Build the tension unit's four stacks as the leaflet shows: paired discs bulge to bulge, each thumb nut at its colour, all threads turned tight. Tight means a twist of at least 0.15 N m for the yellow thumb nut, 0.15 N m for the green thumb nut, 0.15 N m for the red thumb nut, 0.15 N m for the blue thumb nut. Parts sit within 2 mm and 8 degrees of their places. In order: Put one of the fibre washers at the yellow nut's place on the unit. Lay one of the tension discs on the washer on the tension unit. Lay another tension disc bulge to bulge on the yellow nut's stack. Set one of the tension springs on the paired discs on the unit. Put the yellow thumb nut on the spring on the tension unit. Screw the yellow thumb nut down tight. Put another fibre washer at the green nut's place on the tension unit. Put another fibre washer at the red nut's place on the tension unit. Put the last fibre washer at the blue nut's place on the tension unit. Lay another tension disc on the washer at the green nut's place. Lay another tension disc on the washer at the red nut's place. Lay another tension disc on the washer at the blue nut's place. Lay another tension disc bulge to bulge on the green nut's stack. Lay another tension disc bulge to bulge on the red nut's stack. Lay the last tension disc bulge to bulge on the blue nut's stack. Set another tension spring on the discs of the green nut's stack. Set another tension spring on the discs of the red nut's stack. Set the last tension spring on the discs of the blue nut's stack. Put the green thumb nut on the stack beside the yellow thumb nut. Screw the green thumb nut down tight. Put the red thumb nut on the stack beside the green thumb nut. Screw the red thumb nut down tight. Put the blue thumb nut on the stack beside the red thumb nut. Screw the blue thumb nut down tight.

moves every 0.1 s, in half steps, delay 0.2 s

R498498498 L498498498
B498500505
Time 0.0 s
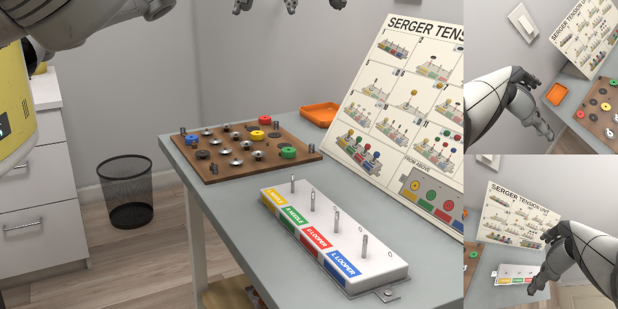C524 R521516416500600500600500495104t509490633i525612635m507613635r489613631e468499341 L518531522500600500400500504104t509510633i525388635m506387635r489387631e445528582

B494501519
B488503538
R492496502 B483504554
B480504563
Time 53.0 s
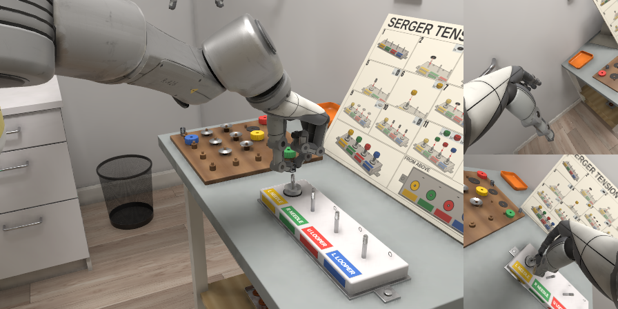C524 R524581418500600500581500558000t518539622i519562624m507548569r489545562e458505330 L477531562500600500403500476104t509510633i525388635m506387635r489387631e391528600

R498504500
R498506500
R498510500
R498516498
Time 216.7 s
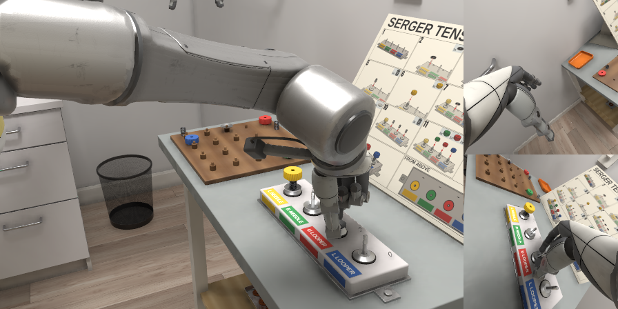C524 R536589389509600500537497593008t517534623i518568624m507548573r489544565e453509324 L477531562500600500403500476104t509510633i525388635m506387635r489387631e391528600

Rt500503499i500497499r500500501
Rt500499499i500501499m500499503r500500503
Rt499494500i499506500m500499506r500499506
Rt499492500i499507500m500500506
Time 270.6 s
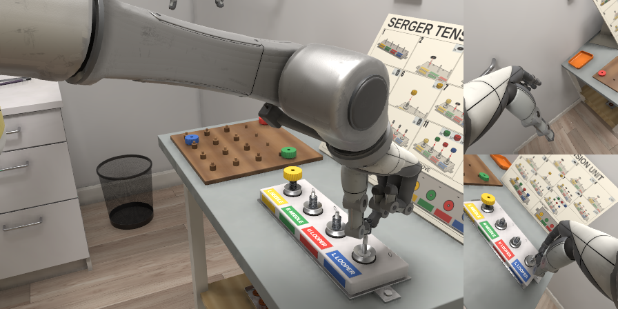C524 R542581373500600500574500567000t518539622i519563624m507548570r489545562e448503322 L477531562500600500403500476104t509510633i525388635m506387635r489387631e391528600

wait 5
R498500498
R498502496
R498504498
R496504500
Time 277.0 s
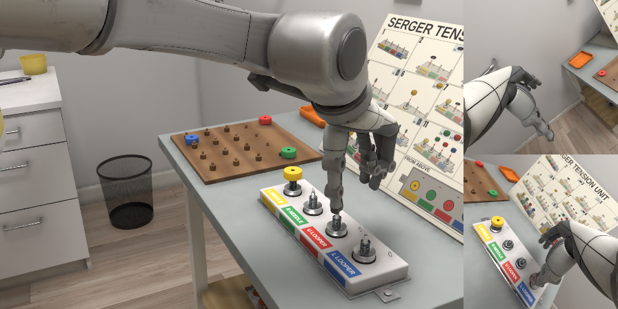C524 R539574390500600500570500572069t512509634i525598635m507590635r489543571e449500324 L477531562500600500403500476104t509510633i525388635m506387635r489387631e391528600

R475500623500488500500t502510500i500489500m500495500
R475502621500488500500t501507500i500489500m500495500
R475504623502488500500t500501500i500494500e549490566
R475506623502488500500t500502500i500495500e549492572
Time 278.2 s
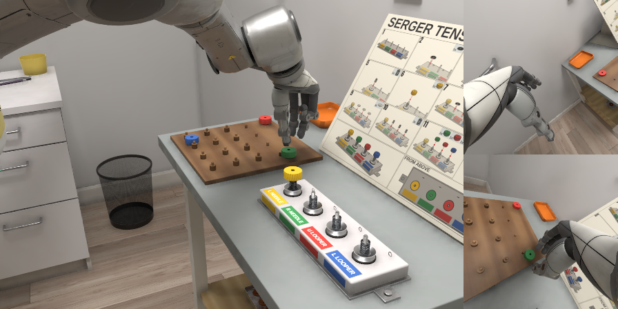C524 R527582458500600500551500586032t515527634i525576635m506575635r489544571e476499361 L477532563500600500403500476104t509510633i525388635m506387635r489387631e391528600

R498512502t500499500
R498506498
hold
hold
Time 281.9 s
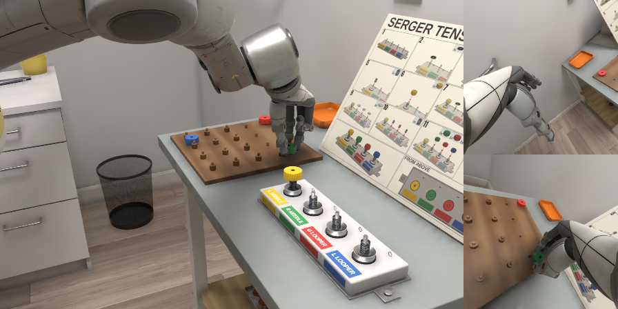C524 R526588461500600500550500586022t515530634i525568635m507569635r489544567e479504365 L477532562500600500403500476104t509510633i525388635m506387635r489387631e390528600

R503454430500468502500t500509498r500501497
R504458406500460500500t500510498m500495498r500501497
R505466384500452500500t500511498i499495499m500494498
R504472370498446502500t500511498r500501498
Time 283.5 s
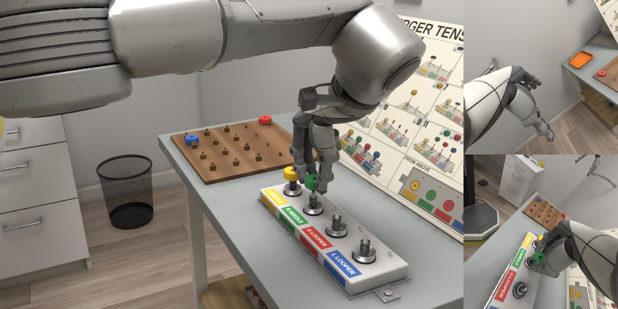C524 R529578403500600500467500594021t515531634i525567635m507568635r489546560e467513338 L477531562500600500403500476104t509510633i525388635m506387635r489387631e391528600

Rt500511498m499493498
Rt500511498
Rt500511498
Rt500511497
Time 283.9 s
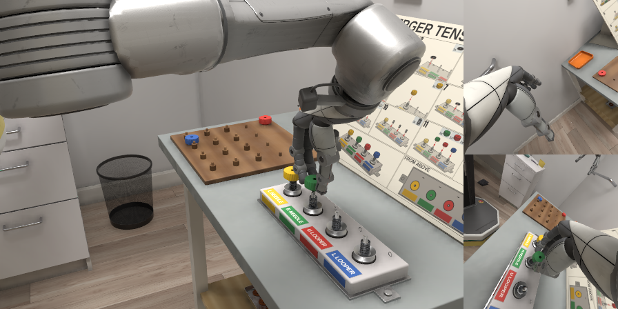C524 R529578403500600499467501595021t515531634i525567635m506568635r489546560e467514338 L477531562500600500403500476104t509510633i525388635m506387635r489387631e391528600

Rt500511497
R496498502t500511497
Rt500511497
R498498500t500511497
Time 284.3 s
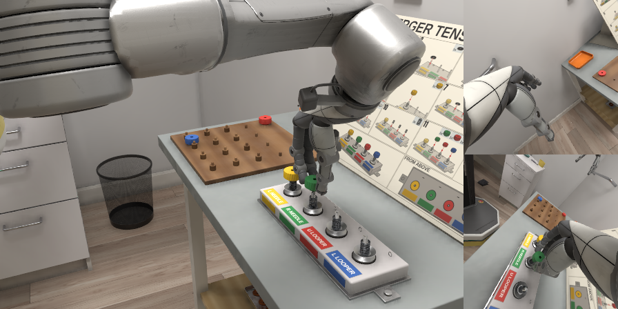C524 R529578403500600499467501595021t515531634i525567635m506568636r489546560e467514338 L477531562500600500403500476104t509510633i525388635m506387635r489387631e391528600

Rt500511497
Rt500511497
Rt500511497
Rt499511497i500496499m500493497
Rt499511497
Rt499511497
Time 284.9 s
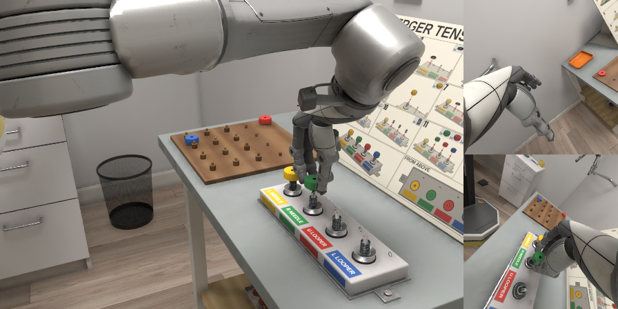C524 R529578404500600499467501595021t515531634i525567635m506568636r489546560e467514338 L477531562500600500403500476104t509510633i525388635m506387635r489387631e391528600

Rt499511497
Rt499511497
Rt499511497
R498500500t499511497
R496502502t499511497
R496506502t499511497
R496506500t499511497
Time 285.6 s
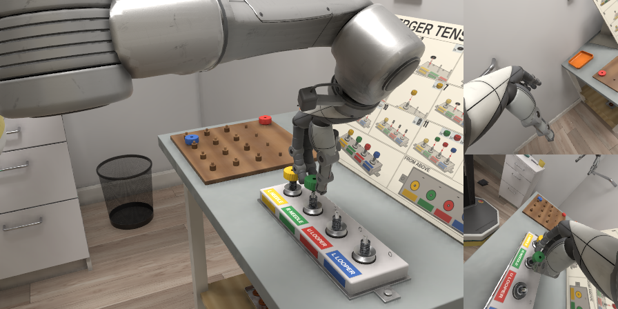C524 R529578404500600499467501595021t515530634i526567635m506568635r489546560e467514338 L477531562500600500403500476104t509510633i525388635m506387635r489387631e391528600

R498506498t499511497
R498508498t499511497
R498506500t499511497
Rt499511497
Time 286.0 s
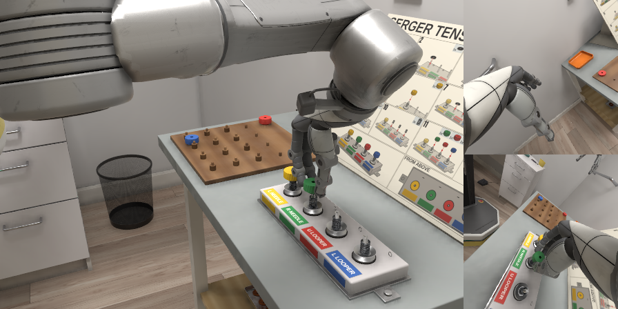C524 R529580404500600499467501595021t515530634i526567635m506568635r489546560e467514338 L477531562500600500403500476104t509510633i525388635m506387635r489387631e391528600

Rt499511497
R498500500t499511497
Rt499511497
Rt499511497
R498498500500502500500t499514497i499496499m500493497
R498498500502510500500t499517495i499494498m500492496
R498496498502524500500t499517495m500491496
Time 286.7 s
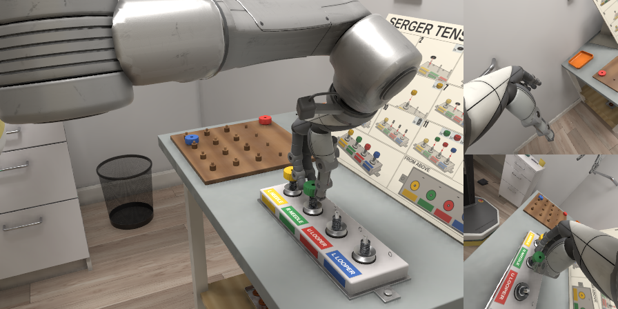C524 R529581404500600499467501595021t515530634i526567635m506568635r489546560e468515338 L477531562500600500403500476104t509510633i525388635m506387635r489387631e391528600

R498498498502560500500t499518495e466478465
R498498500500592498500t499517495
R498498500500600498500t499517495
R498498500502590498500t499517495e459454476
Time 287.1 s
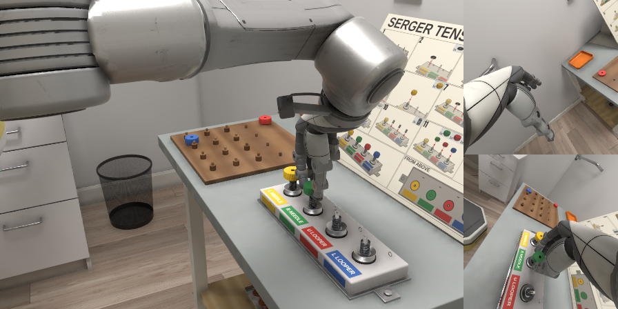C524 R529581404500600500487500599020t515531634i526566635m507568635r489546560e464513334 L478532562500600500403500476104t509510633i525388635m506387635r489387631e391528600

R500498500502582498500t499517495
R498498500502578498500t499517495
R498498500502576500500t499517495e486480497
R498498500502576500500t499517495m499490496
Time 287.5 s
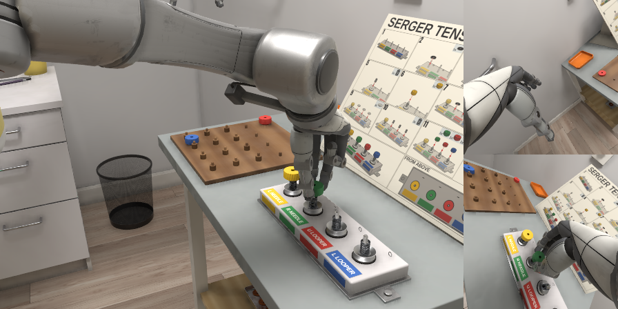C524 R529581404500600499556501583020t515531634i526567635m507568635r489546560e455504327 L477531562500600500403500476104t509510633i525388635m506387635r489387631e390528600

R498498502500584500500t499516495
R498498502500598498500t499516495
R500498500500610498500t499516495e542506536
R500498500500616498500t499516495
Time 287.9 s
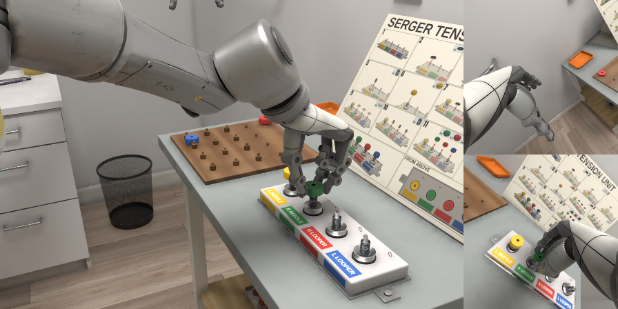C524 R529581404499600500592501540020t515531634i526567635m506568635r489546560e453502326 L478531562500600500403500476104t509510633i525388635m506387635r489387631e391528600

R500498500500618500500t499516495e566488581
R500498500498618500500t499516495
R500496500498618502500t499516495
R500498500498618502500t499517495e561492605
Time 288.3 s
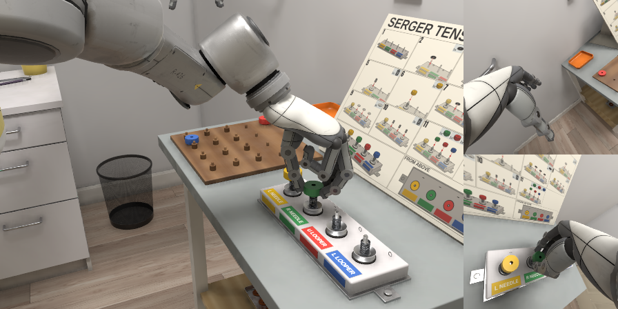C524 R530581404500600502592501461020t515531634i526566635m506568635r489546560e462502336 L477531562500600500403500476104t509510633i525388635m506387635r489387631e391528600

R498498498498618502500t499517495
R498496500496618502500t499517496
R498498500498606504500t499517496e538502586
R496498500498588504500t499517496i499495499e524482581
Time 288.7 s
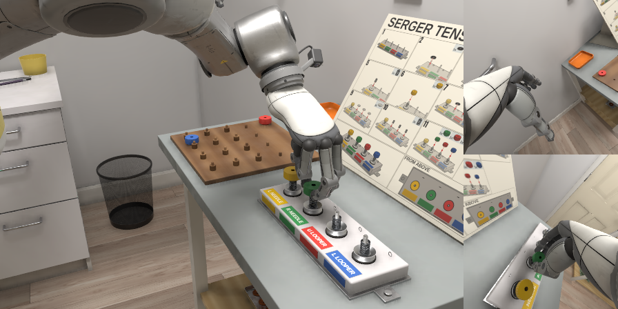C524 R530581404501600502534501406020t515531634i526566635m506567635r489546560e473500354 L477532562500600500403500476104t509510633i525388635m506387635r489387631e391528600

R496496500498558502500t499517495e513480561
Rt499517495
R498498500500506502500t498516495i499494498
Rt498516495i499493498
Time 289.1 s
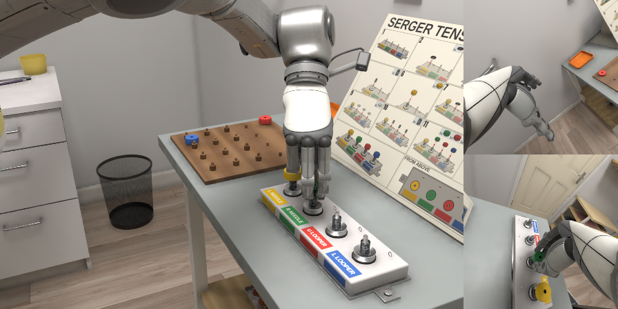C524 R530581404501600500482500402020t515531634i526567635m506568635r489546560e478498368 L477532562500600500403500476104t509510633i525388635m506387635r489387631e390528600

Rt498514496i499494498m500490496
R498498500500498500500t499507498i500497499m500496498e500496510
R496498502500494500500t500500499i500501500m499500500e499490512
R496498502500480500500t500499500m500501500e494480510
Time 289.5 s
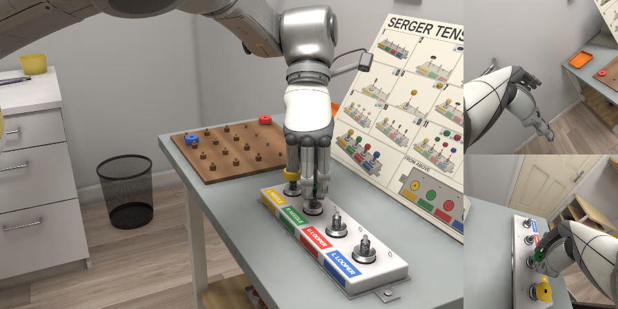C524 R530581404500600500481500402020t515531634i526567635m506568635r489546560e478498369 L477531562500600500403500476104t509510633i525388635m506387635r489387631e390528600

R496500502500462500500i499501500
R496500500500434500500t500499501m500501500
R498500498500406500500t500498500i500501500m500501500
R498498498502390500500t500497500i500502500m500504500
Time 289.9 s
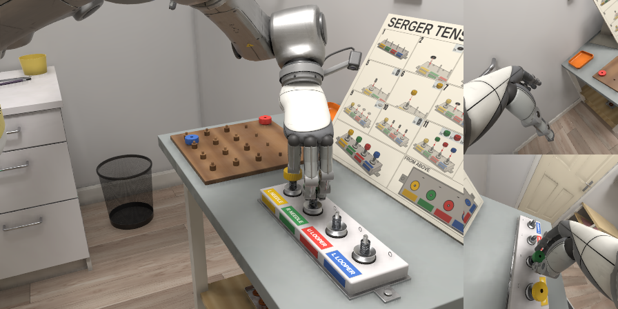C524 R529581404500600500500500400024t515530634i526570636m506570635r489546560e477494370 L477532562500600500403500476104t509510633i525388635m506387635r489387631e391528600

R496498498502384500500
R496498498502382498500
R496500496502382498500i500502500r500498505e445518398
R496500496502382500500r500497507
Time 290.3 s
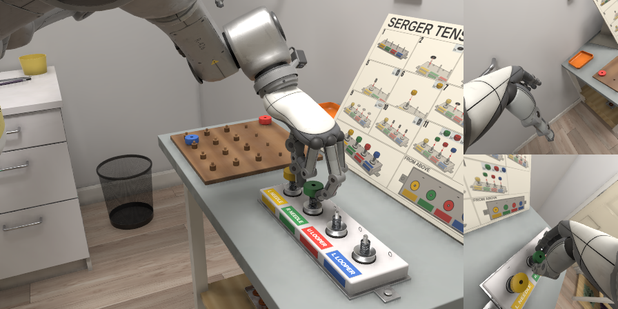C524 R529581404500600500562500422029t515527634i526572636m506574635r489546560e470494354 L477532562500600500403500476104t509510633i525388635m506387635r489387631e390528600

R498498496502382500500m501500500r500497507
R498498496502386498500r500499506e445516428
R500500494502390498500
R500498496504402500500
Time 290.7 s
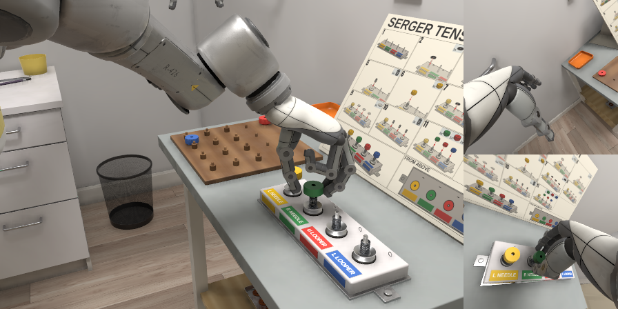C524 R529581405499600499600501504031t515527634i526574636m507574635r489543568e459498335 L477531562500600500403500476104t509510633i525388635m506387635r489387631e390528600

R500498496504420500500
R502496496502434500500r500500501
R502496496500440500500
R502496498500436500500e518522505
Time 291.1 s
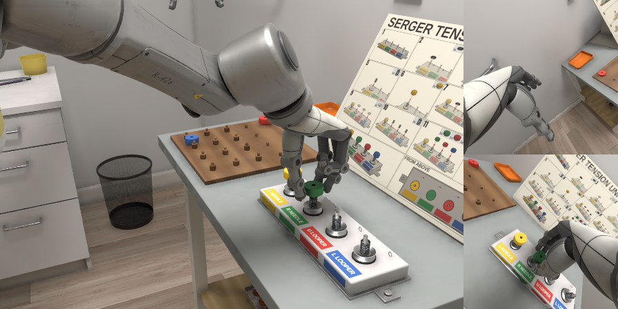C524 R529581404500600500577500564031t515527634i526574636m507574635r489543571e452497329 L477531562500600500403500476104t509510633i525388635m506387635r489387631e391528600

R500498500500430500500e526562493
R498500498500426500500e532576495
R498500498500418502500
R496498500500400502500
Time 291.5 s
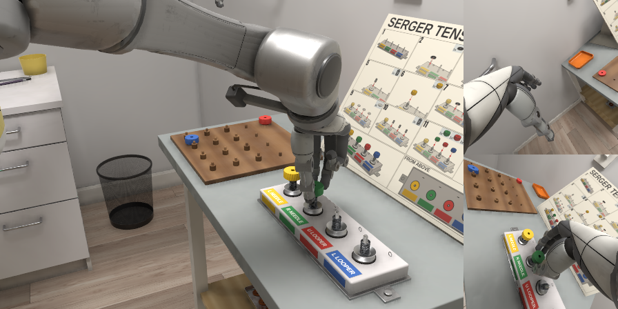C524 R529581404501600500541500591031t515527634i526574636m507574635r489543571e455500329 L477532562500600500403500476104t509510633i525388635m506387635r489387631e391528600

R496498502500386502500
R498498502500380502500e578548585
R498500500498382502500
R498500500498382500500e573530607
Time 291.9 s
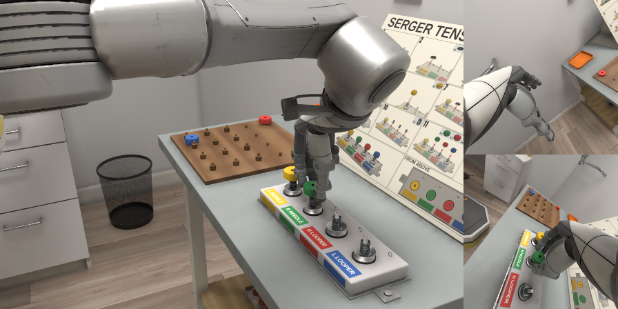C524 R529581404501600501471500596031t515527634i526574636m507574635r489543571e465512335 L477531562500600500403500476104t509510633i525388635m506387635r489387631e391528600

R498502498496382500500e561518609
R498498500496380500500
R498498498494382500500e538510592
R498498500494382498500e528482585
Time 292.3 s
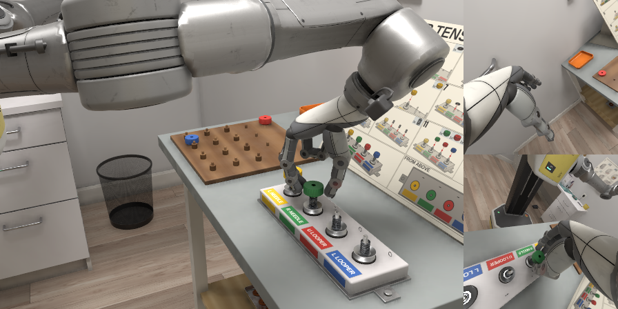C524 R530581404501600502410500544031t515527634i526574636m507574635r489543571e478518353 L477531562500600500403500476104t509510633i525388635m506387635r489387631e390528600

R500498498494404498500e515468565
R498496498496442500500
R498498496496478500500
hold
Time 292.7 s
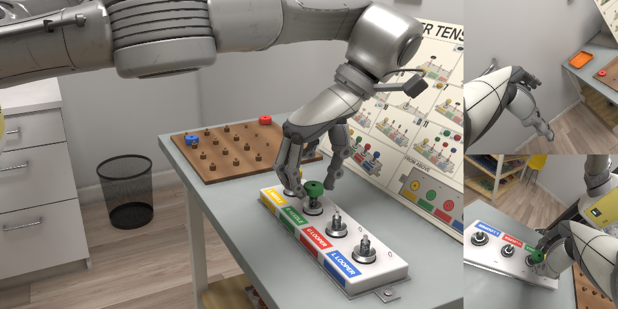C524 R530581404500600502404501473031t515527634i526574636m507574635r489543571e482515367 L477532563500600500403500476104t509510633i525388635m506387635r489387631e390528600

hold
hold
hold
hold
R498498496500498500500
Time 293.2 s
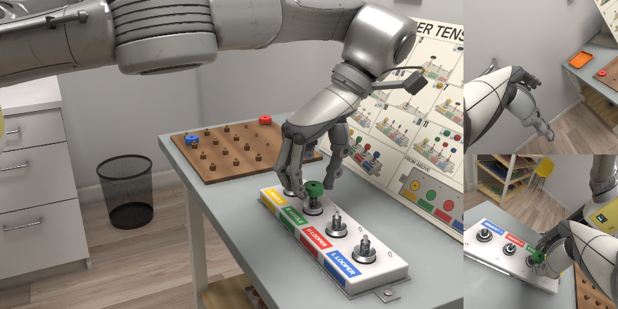C524 R530581404500600500405500468031t515527634i526574636m507574635r489543571e483514369 L477532562500600500403500476104t509510633i525388635m506387635r489387631e390528600

hold
R498500496
hold
hold
hold
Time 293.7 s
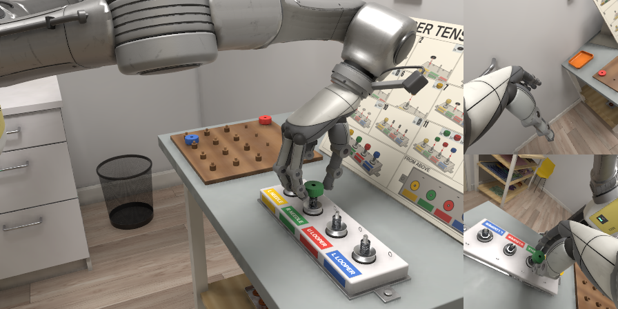C524 R530581404500600500406500467031t515527634i526574636m507574635r489543571e483514369 L477532562500600500403500476104t509510633i525388635m506387635r489387631e390528600

R498498498500502500500t501503500i500496500m500496500
Rt501505500i500494500m500495500
R498498498500504500500i500494500m500495500
R498498498500506500500t501504500i500494500m500499500
R498498498500514500500t500502499i500497499m500498499e502496510
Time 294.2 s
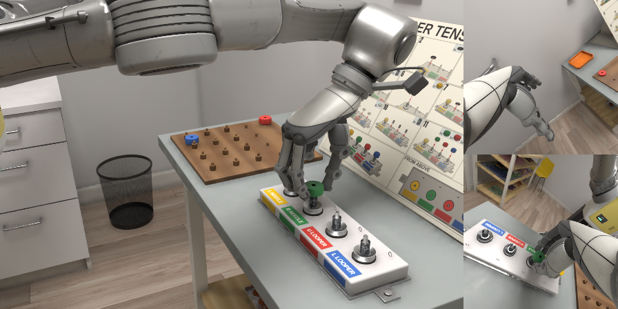C524 R530581404500600500405500468024t515530634i526570636m507571636r489543571e483514369 L477532562500600500403500476104t509510633i525388635m506387635r489387631e390528600

R498498498500530500500t501509498i499495498m499495498r500501498
R498498498500564498500t501515496i498493497m499492497r500500497
R498500498502596500500t501511497i499494498m500494498r500500497
R498498498502612500500t501512497i499492498m500494498r500500497e482498447
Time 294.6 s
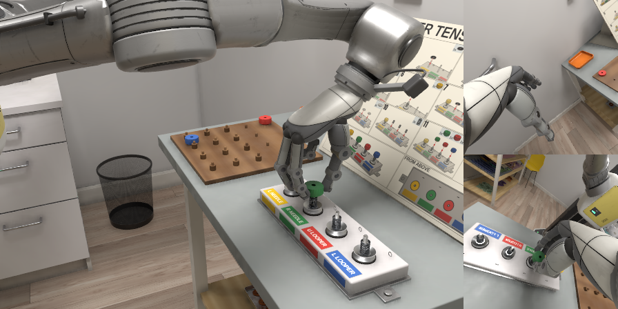C524 R529581404500600500402500479022t515531634i526569636m507570635r489543571e483513368 L477532562500600500403500476104t509510633i525388635m506387635r489387631e390528600

R498498496502618500500t501513496m500493498r500500497
R498498498502618500500t501515495i498491497m500492497r500500497e458480418
R498498498502618500500t501516495i498490497r500501497e446472412
R498498498502618500500t501516496r500501497e438464415
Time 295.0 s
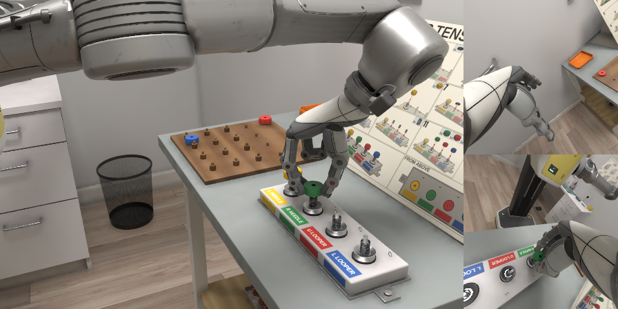C524 R529581404500600499413501549020t516532634i526568636m507569635r489543567e478512357 L477531562500600500403500476104t509510633i525388635m506387635r489387631e390528600

R498498498502618498500t501515496r500501497
R498498498502620498500t501515495r500501497e431450433
R498498498502616498500t501515495
R498498498504594498500t501515495r500501499e453438482
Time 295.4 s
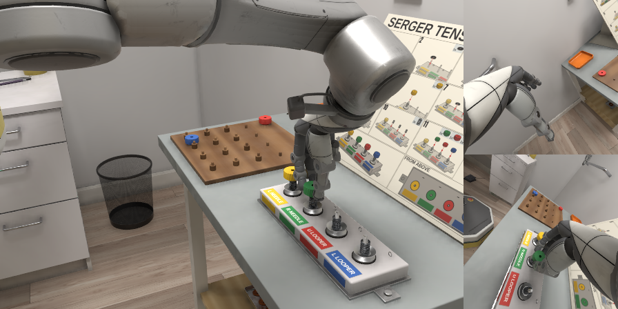C524 R529581404500600499478501597020t516533634i527568635m507569635r489544563e466505340 L477531562500600500403500476104t509510633i525388635m506387635r489387631e390528600

R498498498504570498500t501515496r500502499
R498498498500556498500t501515496
R500498498500554498500t501515496e490424546
R500498498500548498500t501515496e494440540
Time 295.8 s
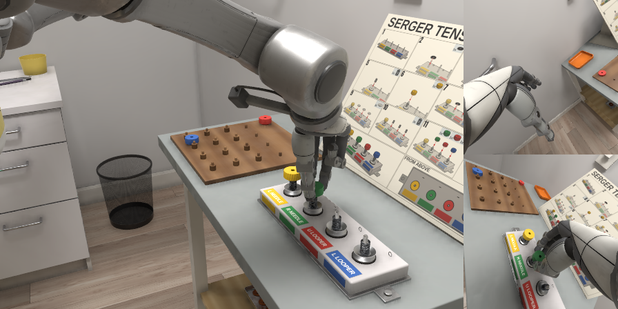C524 R529581404499600501548500588020t516533634i527568636m507569635r489547560e456493335 L477532562500600500403500476104t509510633i525388635m506387635r489387631e391528600

R498498498500540498500t501516495e494480508
R496500500500536500500t501516495
R496500498500534500500t501516495
R498498498500534498500t501516495e498550460
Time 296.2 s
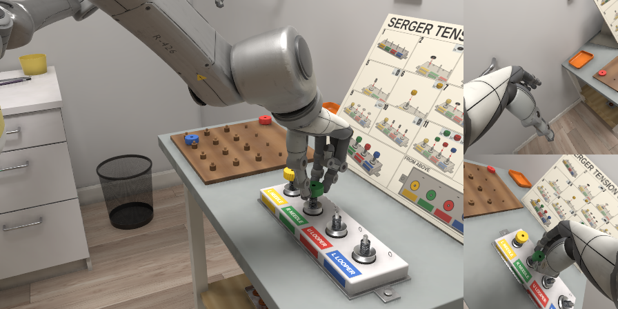C524 R529581404500600500573500568020t516532634i527568636m507569635r489547560e454482340 L477532563500600500403500476104t509510633i525388635m506387635r489387631e391528600

R498498498500536498500t501515495
R498498498500540500500t501515495e505544476
R498498500500564500500t501515496e517550485
R498498498500594500500t501515496
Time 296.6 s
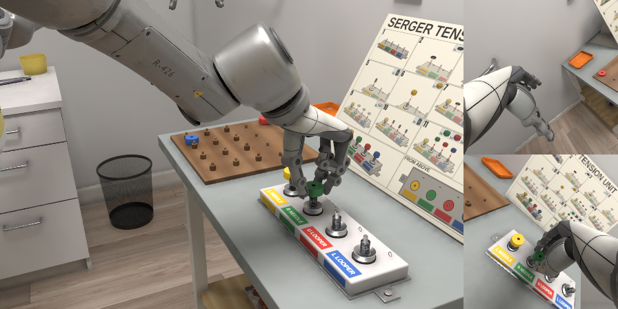C524 R529581404500600500588500548020t516533634i527568636m507569635r489547560e453490333 L477531562500600500403500476104t509510633i525388635m506387635r489387631e390528600

R498498498500614498500t501515496
R498498500500618498500t501515496
R500498500500618500500t501516496e564482597
R500498500500618502500t501516496
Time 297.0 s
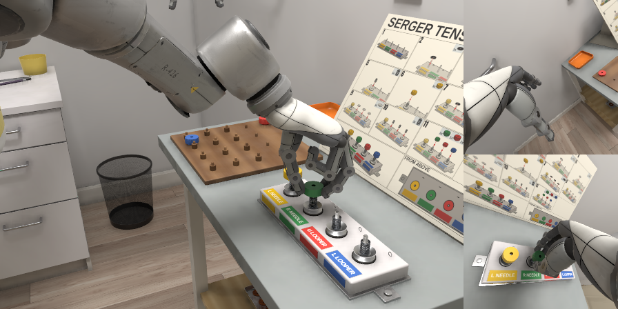C524 R529581404500600501599500484020t516532634i527568636m507569635r489547560e458496335 L477531562500600500403500476104t509510633i525388635m506387635r489387631e390528600

R498498500498618502500t501516495e557484614
R498498500498618502500t501517495m500494498
R498498500498618502500t501517495e545496608
R498498498498614502500t501517495
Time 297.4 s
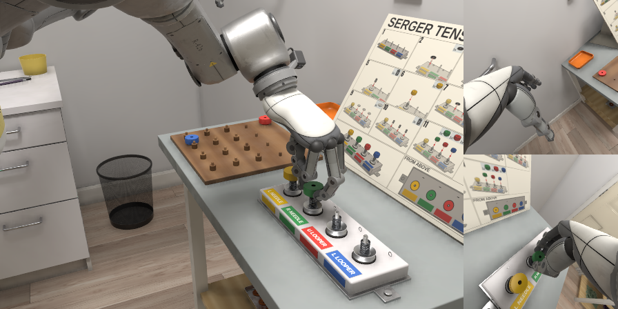C524 R529581404500600502563501422020t515532634i527567635m507568635r489547560e470493353 L477532562500600500403500476104t509510633i525388635m506387635r489387631e391528600

R498498500498584502500t501517495e525506571
R498498500500550502500t501517495
R498498498500522500500t501516495
R498498498t501516495
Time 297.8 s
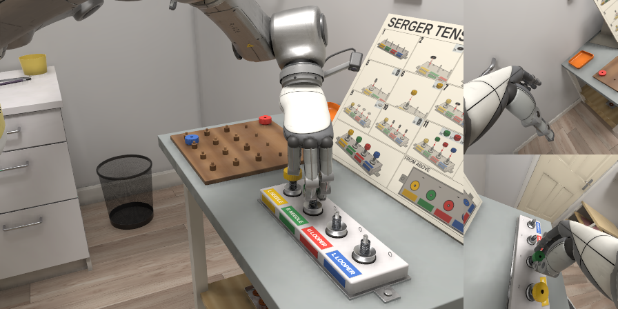C524 R529581404501600501494501400020t516532634i527567635m507569635r489547560e476493370 L478532563500600500403500476104t509510633i525388635m506387635r489387631e390528600

Rt501516495
Rt501516495
Rt501513496i498492498m500494498
R498498500500496500500t500505499i499497499m500498499
R498498500500490500500t500499500i500501500m500501500
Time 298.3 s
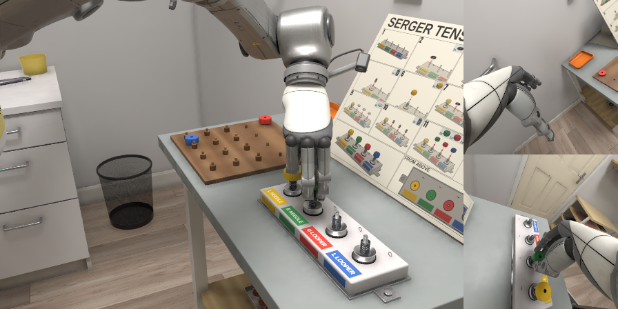C524 R529581404501600500484500401020t516532634i527567636m507569635r489547560e477494372 L477531562500600500403500476104t509510633i525388635m506387635r489387631e390528600

R498498500500476500500
R498498498500460500500t500499500
R498498498500430500500t500499500i500500499m500501500
R498498498500402500500t500497500i500502500m500503500e473490435
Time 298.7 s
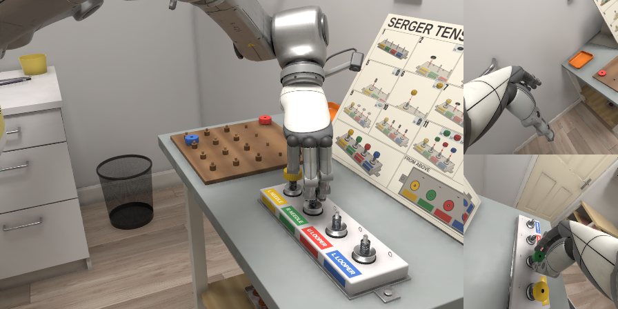C524 R529581404500600500492500400023t515531634i527570636m507570635r489547560e477493371 L477532562500600500403500476104t509510633i525388635m506387635r489387631e390528600

R496498498502386500500t499496500i500504500m500504500
R496500496502382500500e456500404
R496500496502382498500t500499500i499503500m500501500r500498504
R496500496502382498500r500499505
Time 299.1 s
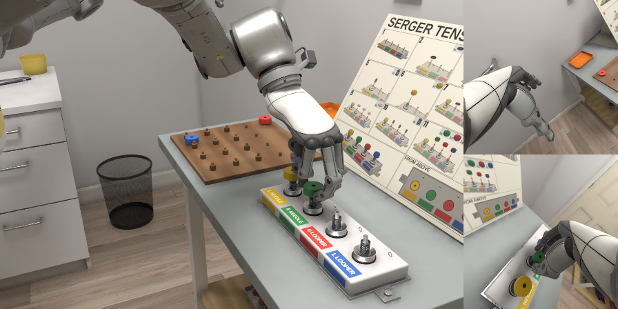C524 R529581404500600500551500414028t515528634i527571636m507573636r489547560e471492359 L477532562500600500403500476104t509510633i525388635m506387635r489387631e390528600

R498500496502384500500r500499506e444528402
R498500496502384500500r500499506
R498498496502386498500
R498498494502390500500r500498504
